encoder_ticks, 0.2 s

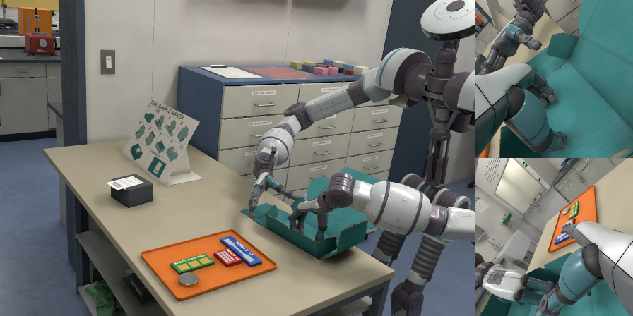R joints 47 51 -60 95 140 -22 0, 650 -83 99, -17 96 -21, 98 14 -13, 119, tips 21 -8 153, 37 172 126, 6 180 135. L joints 50 33 -51 97 74 -69 -41, 613 37 23, 0 0 -100, -10 99 0, 62, tips 21 -17 153, 30 -99 155, 6 -99 154. Torso joints 549. Base. Camera 1571 1039 759, -51 -79 -33, -85 51 9
2580,2627,1360,3129,3637,1794,2049,119,21,-8,153,37,172,126,6,180,135,2621,2428,1468,3151,2887,1259,1582,62,21,-17,153,30,-99,155,6,-99,154,549,0,0,2048

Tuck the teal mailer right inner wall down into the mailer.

2573,2674,1346,3186,3652,1854,2068,119,21,-9,154,37,178,119,6,180,135,2614,2426,1468,3141,2886,1271,1571,61,22,-20,153,30,-101,154,6,-101,155,547,0,0,2048
